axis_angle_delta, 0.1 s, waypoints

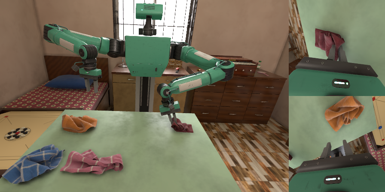R 483 -311 984, 0 0 -100, -34 -94 0, 41. L 527 164 816, 5 35 -94, -9 -93 -35, 12. Base. Camera 1306 -35 1320, -92 2 -40, 0 100 4

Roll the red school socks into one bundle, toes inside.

right position: 0.0 0.0 0.0; rotation: 0.53 -0.11 -0.84 0.3
left position: 0.0 0.6 0.9; rotation: -1.00 0.06 0.04 5.3; gripper: 0.6
base: 0.0 -0.1 0.0
